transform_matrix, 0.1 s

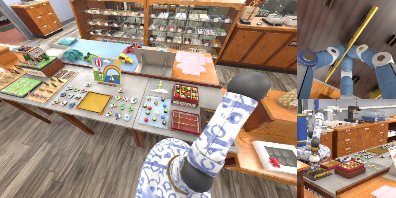R 428 -255 22, -9 0 -100, 100 1 -9, 5, tips 0 -11 147, 8 5 147, -9 6 147. Base. Camera 12 168 714, 59 14 -80, 23 -97 0
matrix: -0.007 0.996 -0.091 0.428 1.000 0.007 -0.001 -0.255 0.000 -0.091 -0.996 0.022; gripper: 0.005; thumb: 0.000 -0.011 0.147; index: 0.008 0.005 0.147; middle: -0.009 0.006 0.147
base: 0.000 0.000 0.000

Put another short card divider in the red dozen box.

matrix: -0.007 0.996 -0.091 0.428 1.000 0.007 -0.001 -0.254 0.000 -0.091 -0.996 0.024; gripper: 0.000; thumb: 0.000 -0.012 0.147; index: 0.005 0.002 0.147; middle: -0.005 0.002 0.147
base: 0.000 0.000 0.001
